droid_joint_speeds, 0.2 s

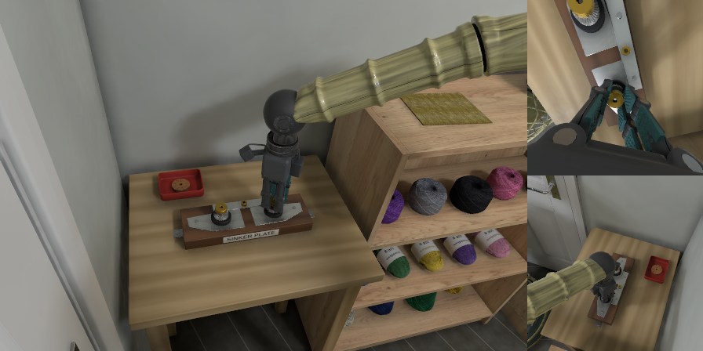R joints 134 27 39 104 -54 -60 10, 731 -132 901, 0 0 -100, 63 -78 0, 22. Torso joints 500. Base. Camera 242 250 1512, 61 -43 -66, -52 -85 7

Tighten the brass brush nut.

[0.19, -0.25, -0.35, -0.01, 0.39, 0.26, 1.75, 0.88, 0.003, 0.000, 0.000, 0.00]
